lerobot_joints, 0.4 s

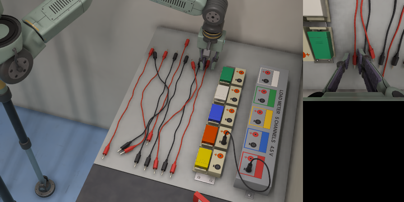R joints -48 107 110 71 70 78 91, 836 174 21, 1 5 -100, -95 32 0, 22. Torso joints 615. Base. Camera 621 -873 1084, 1 64 -77, 100 -2 -1
{"j1.pos": -47.9, "j2.pos": 107.2, "j3.pos": 110.1, "j4.pos": 70.7, "j5.pos": 69.8, "j6.pos": 78.0, "j7.pos": 90.9, "grip.pos": 18, "t1.pos": 615.2, "forward.pos": 0.0, "left.pos": 0.0, "turn_left.pos": 0.0}

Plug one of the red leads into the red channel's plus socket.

{"j1.pos": -47.7, "j2.pos": 106.8, "j3.pos": 110.2, "j4.pos": 70.5, "j5.pos": 70.2, "j6.pos": 77.4, "j7.pos": 90.8, "grip.pos": 8, "t1.pos": 615.0, "forward.pos": 0.1, "left.pos": 0.0, "turn_left.pos": 0.0}
